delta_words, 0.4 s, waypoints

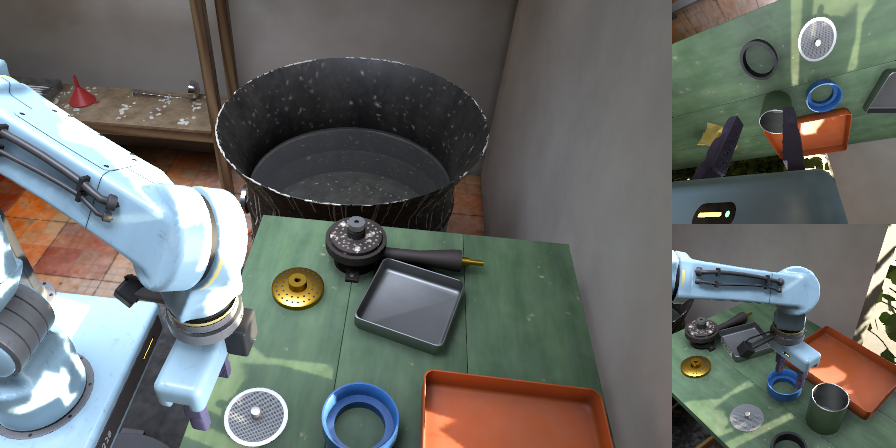R -121 514 337, 0 100 0, 20 0 98, 49. Camera 759, 0 67 74, 100 0 0

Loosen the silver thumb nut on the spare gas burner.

R right 32 down 9 away 77 cw 27 close 5
